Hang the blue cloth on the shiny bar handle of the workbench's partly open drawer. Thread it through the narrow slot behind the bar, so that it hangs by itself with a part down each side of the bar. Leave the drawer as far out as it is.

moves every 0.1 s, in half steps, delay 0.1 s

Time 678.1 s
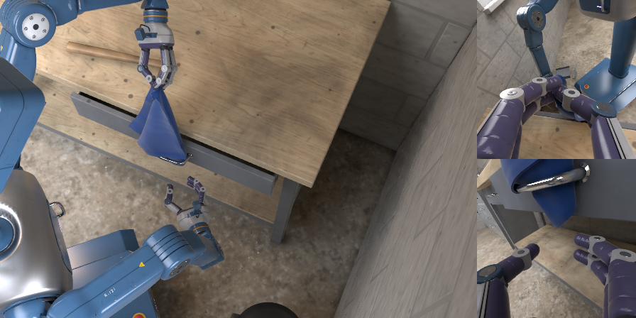C567 R461927408462516591592517535044t500469645i512530646m488530646e459840334 L452833438501550413410539521000t500504642i512499643m488491646e381779444

R502500537510516512500t500507498i500494499m500494499
R501500538510518512500t500499500i500500501m500500501
R500500534509516511500
R499498527508512509500i500502500m500502500
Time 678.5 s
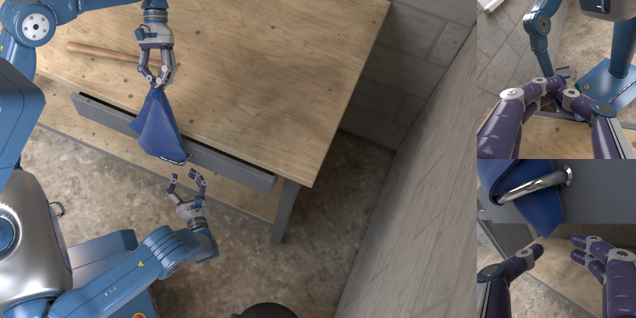C567 R463928416472507596594523526036t500474644i512527646m488527646e456847335 L452833438501550413410539521000t500504642i512499643m488491646e381779444

R498498517507508505500t500498501i500501500m500501500
hold
R496496501501502502500
hold
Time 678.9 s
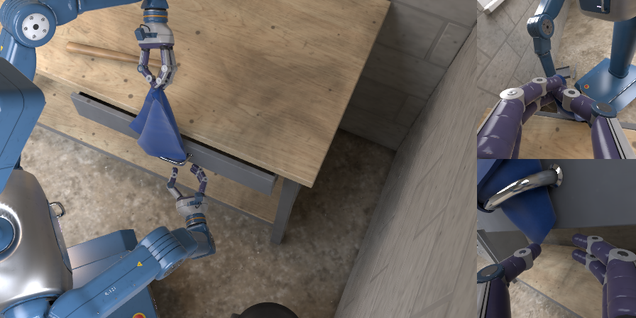C567 R464928419476503597594526522040t500471645i512528647m488528647e454851336 L452833438501550413410539521000t500504642i512499643m488491646e381779444

hold
R492494499498496501500i500499500m500499500
R488494502498490504500t500504499i500496499m500496499
R483492504498484510500t500503500i500497500m500497500
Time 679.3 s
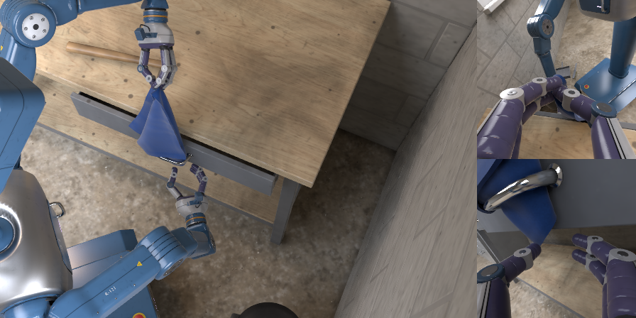C567 R463928419474503597593527524040t500471645i512528647m488528647e454851336 L452833438501550413410539521000t500504642i512499643m488491646e381779444

R478492505496482514500t500506499i500496499m500496499
R474490509497476515500t500499500i500500501m500500501
R469488510497474515500t500500501
R465486508496476514500
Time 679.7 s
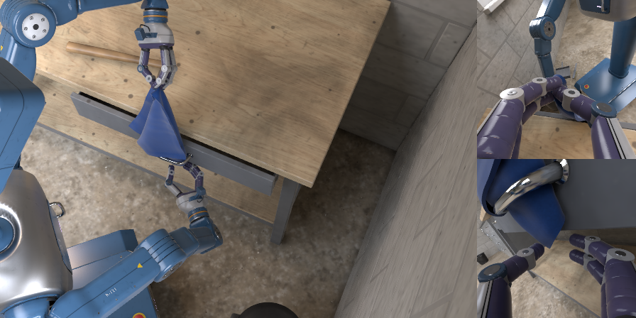C567 R459927422460502591585537537034t500475645i512525647m488525647e453855335 L452833438501550413410539521000t500504642i512499643m488491646e381779444

R462484508497480513500
R465486505498484510500i500499500m500499500
R473486502498490507500i500499499m500499499
R483488498500494503500t500500499
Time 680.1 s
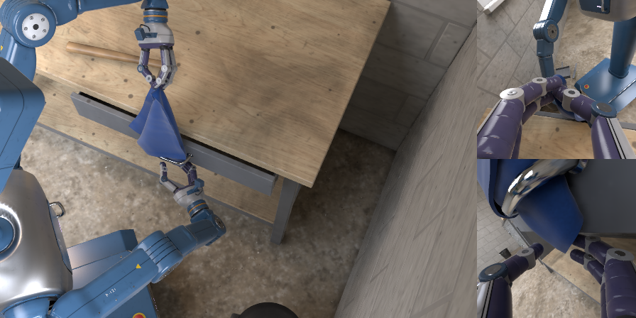C567 R453926424448501585576545547035t500474646i512526647m488526647e451859336 L452833438501550413410539521000t500504642i512499643m488491646e381779444

hold
hold
Rt500505500i500496500m500496500
Rt500504500
Rt500504500i500496500m500496500
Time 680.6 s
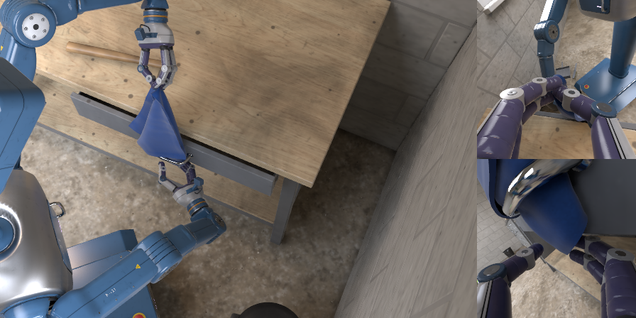C567 R452926424446500584575545548033t500475645i512524646m488524646e450860336 L452833438501550413410539521000t500504642i512499643m488491646e381779444

Rt500505500i500496500m500496500
Ri500496500m500496500
Rt500504500i500496500m500496500
Rt500504500i500496500m500496500
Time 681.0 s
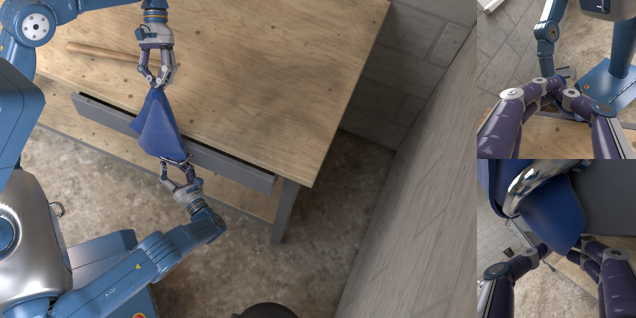C567 R452926424446500584575545548022t500481645i512519646m488519646e450860336 L452833438501550413410539521000t500504642i512499643m488491646e381779444

Rt500504500i500496500m500496500
Rt500504500i500496500m500496500
Rt500504500i500496500m500496500
Rt500504500i500496500m500496500
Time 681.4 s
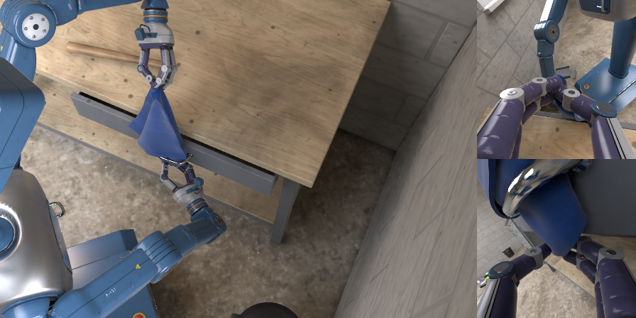C567 R452926424446500584575545548011t500486645i512514646m488514646e450860336 L452833438501550413410539521000t500504642i512499643m488491646e381779444

Rt500504500i500496500m500495500
Rt500504500i500496500m500495500
Rt500505500i500495500m500495500
Rt500505500i500495500m500494499
Rt500505500i500495500m500493499
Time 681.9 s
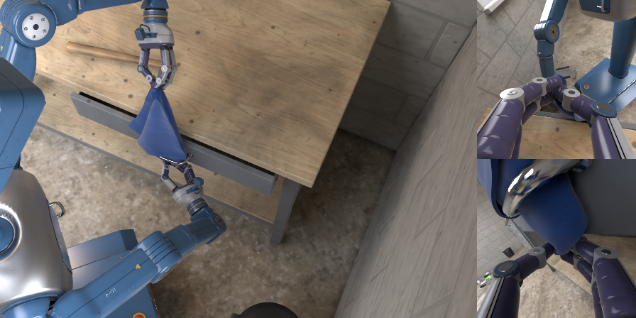C567 R452926424446500584575545548003t500490646i512509646m488511647e450860336 L452833438501550413410539521000t500504642i512499643m488491646e381779444

Rt500506500i500495500m500493499
Rt500502500i500494500m500493499
Rt500501499i500493499m500491498
Rt500509496i500494497m500492496
Rt500519491i500487493m500485493
Rt500528484i500481489m500479488
Rt500529482i500479488m500477487
Rt500528483m500477488
hold
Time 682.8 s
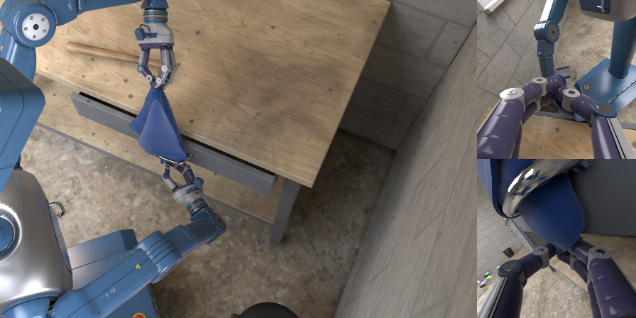C567 R452926424446500584575545548000t500493646i512505647m488508648e450860336 L452833438501550413410539521000t500504642i512499643m488491646e381779444

hold
R495502494500504497500 L492514491
R500514490499508493500 L492530484
R504524486500514487500 L491542476
R507534486500516484500 L490550472
